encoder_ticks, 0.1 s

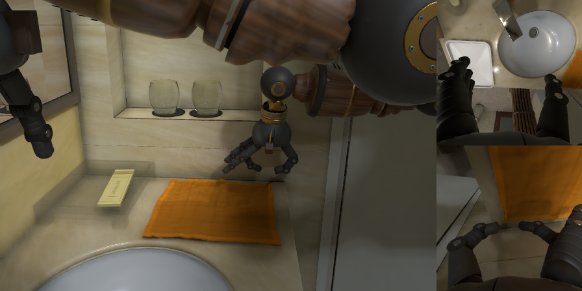R joints -2 17 101 6 -96 4, 442 -371 62, 5 -18 -98, 100 -3 5, 30, tips 0 -25 129, 23 103 129, 0 23 130, -23 103 129. L joints 54 0 62 0 -115 90, 700 237 313, 0 0 -100, 0 -100 0, 126, tips 0 76 145, 23 -74 147, 0 -74 147, -23 -74 147. Torso joints 905. Camera 484 522 445, 8 -94 -33, -100 -9 0
2023,2236,3194,2119,958,2088,30,0,-25,129,23,103,129,0,23,130,-23,103,129,2658,2048,2749,2048,738,3072,126,0,76,145,23,-74,147,0,-74,147,-23,-74,147,905

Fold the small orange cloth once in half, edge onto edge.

2020,2227,3157,2104,1001,2073,30,0,-25,130,23,102,130,0,23,130,-23,103,129,2658,2048,2749,2048,738,3072,126,0,76,145,23,-74,147,0,-74,147,-23,-74,147,905
